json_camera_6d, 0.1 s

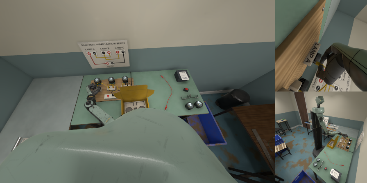R -403 -59 935, 41 -63 66, -91 -36 21, 0, tips 23 42 129, 25 65 132, 8 54 75, -14 52 67. Base. Camera 850, 0 -50 -86
{"arm": {"position": [-0.403, -0.059, 0.935], "rotation": [-0.107, 0.689, 0.717, -0.907, -0.363, 0.213], "gripper": 0.000, "thumb": [0.023, 0.042, 0.129], "index": [0.025, 0.065, 0.132], "middle": [0.008, 0.054, 0.075], "ring": [-0.014, 0.052, 0.067]}, "base": [0.000, 0.000, 0.000]}

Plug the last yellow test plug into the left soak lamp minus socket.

{"arm": {"position": [-0.404, -0.057, 0.938], "rotation": [-0.108, 0.690, 0.716, -0.907, -0.363, 0.213], "gripper": 0.000, "thumb": [0.024, 0.049, 0.125], "index": [0.027, 0.057, 0.127], "middle": [0.008, 0.054, 0.076], "ring": [-0.014, 0.052, 0.067]}, "base": [0.000, 0.000, 0.000]}
